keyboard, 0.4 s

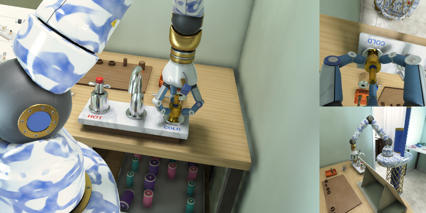R 84 450 721, 0 100 0, -91 0 42, 37, tips 0 -27 131, 23 12 132, -22 13 132. Base. Camera 1372, 5 52 85, 100 -10 0

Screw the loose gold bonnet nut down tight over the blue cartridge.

> q46 index 0 0 1
